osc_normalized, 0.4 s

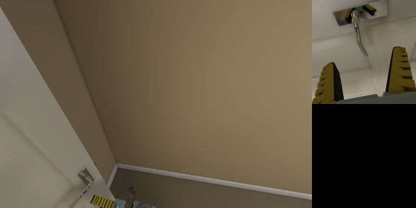R 573 111 1015, 63 77 0, 4 -4 -100, 92. Base. Camera 297 -40 1701, 70 -37 -61, -47 -89 0

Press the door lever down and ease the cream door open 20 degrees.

done
